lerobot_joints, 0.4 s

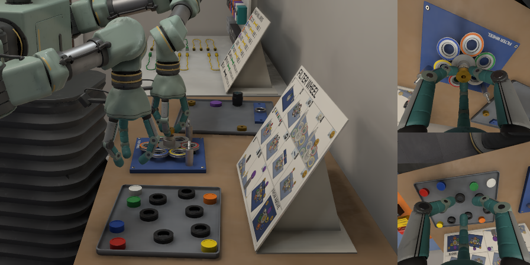R joints 89 64 -77 119 -129 125 131, 411 -329 132, 0 0 -100, 50 87 0, 37, tips 0 -27 146, 23 13 147, -23 13 147. L joints 107 13 -109 111 -104 83 -139, 411 8 78, 0 0 -100, -89 47 0, 23, tips 0 19 146, 17 -11 146, -18 -10 146. Torso joints 337. Base. Camera 753 -1381 573, -17 93 -33, 98 19 1
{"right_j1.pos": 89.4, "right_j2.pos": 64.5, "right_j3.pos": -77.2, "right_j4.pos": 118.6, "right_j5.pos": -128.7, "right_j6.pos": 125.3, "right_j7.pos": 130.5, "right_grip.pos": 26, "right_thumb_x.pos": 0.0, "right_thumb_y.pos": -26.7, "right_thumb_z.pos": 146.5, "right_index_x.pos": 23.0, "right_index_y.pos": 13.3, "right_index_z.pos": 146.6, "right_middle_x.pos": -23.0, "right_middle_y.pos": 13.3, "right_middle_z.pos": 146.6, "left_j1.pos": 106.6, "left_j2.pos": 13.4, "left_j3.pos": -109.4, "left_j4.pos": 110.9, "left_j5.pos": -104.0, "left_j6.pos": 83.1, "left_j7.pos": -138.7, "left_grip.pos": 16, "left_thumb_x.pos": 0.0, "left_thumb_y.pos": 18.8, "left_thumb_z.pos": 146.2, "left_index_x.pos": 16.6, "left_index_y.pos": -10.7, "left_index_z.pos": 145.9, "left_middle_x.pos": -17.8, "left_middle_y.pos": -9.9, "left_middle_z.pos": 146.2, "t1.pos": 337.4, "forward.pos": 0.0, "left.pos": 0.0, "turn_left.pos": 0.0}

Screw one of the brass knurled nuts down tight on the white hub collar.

{"right_j1.pos": 89.4, "right_j2.pos": 64.5, "right_j3.pos": -77.2, "right_j4.pos": 118.7, "right_j5.pos": -128.6, "right_j6.pos": 125.3, "right_j7.pos": 130.5, "right_grip.pos": 26, "right_thumb_x.pos": 0.0, "right_thumb_y.pos": -26.0, "right_thumb_z.pos": 146.9, "right_index_x.pos": 22.7, "right_index_y.pos": 13.7, "right_index_z.pos": 147.1, "right_middle_x.pos": -22.7, "right_middle_y.pos": 13.7, "right_middle_z.pos": 147.1, "left_j1.pos": 106.8, "left_j2.pos": 13.2, "left_j3.pos": -109.7, "left_j4.pos": 110.7, "left_j5.pos": -103.3, "left_j6.pos": 82.8, "left_j7.pos": -143.5, "left_grip.pos": 6, "left_thumb_x.pos": 0.0, "left_thumb_y.pos": 4.3, "left_thumb_z.pos": 139.3, "left_index_x.pos": -0.1, "left_index_y.pos": -0.5, "left_index_z.pos": 136.7, "left_middle_x.pos": 1.1, "left_middle_y.pos": -0.1, "left_middle_z.pos": 136.1, "t1.pos": 337.4, "forward.pos": 0.2, "left.pos": 0.0, "turn_left.pos": 0.0}
